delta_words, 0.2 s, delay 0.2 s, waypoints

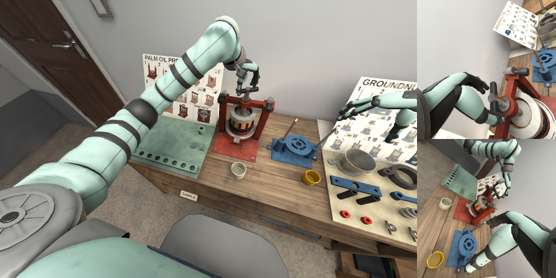R 361 275 216, 0 100 0, -67 0 74, 81, tips 13 -10 103, 18 89 104, 3 90 105. L 120 304 432, 6 100 4, -81 7 -58, 58, tips 16 -3 104, 18 -73 106, 4 -73 105. Base. Head 18 46. Camera 568, -4 82 58, 100 5 0

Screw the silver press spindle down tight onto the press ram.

R right 0 tipaway 0t500500500i500500500 L right 1 down 3 near 2 tipnear 2 cw 16 tipleft 4 close 1t493499500i500500500m500500500 B500499500 E499500
